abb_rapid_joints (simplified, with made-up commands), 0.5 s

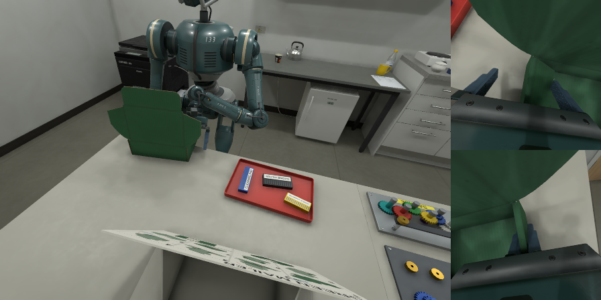R joints 10 6 -16 118 4 -94 12, 475 -153 827, 53 7 -84, 12 -99 -1, 9. L joints 34 21 -55 120 11 -106 64, 440 84 855, 55 7 -84, 11 -99 0, 110. Torso joints 368. Base. Camera 1065 364 1387, -76 -16 -63, -25 97 6
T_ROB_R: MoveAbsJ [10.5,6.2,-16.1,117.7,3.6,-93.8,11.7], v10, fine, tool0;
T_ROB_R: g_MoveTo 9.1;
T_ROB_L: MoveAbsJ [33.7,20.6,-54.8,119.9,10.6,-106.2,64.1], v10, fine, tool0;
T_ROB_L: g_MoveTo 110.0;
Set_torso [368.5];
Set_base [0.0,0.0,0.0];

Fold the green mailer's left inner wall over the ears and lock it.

T_ROB_R: MoveAbsJ [8.8,6.5,-16.1,117.5,3.1,-90.6,12.1], v20, fine, tool0;
T_ROB_R: g_MoveTo 0.0;
T_ROB_L: MoveAbsJ [33.6,19.9,-55.5,117.1,9.7,-104.1,64.0], v30, fine, tool0;
T_ROB_L: g_MoveTo 50.0;
Set_base [-0.1,0.0,0.0];
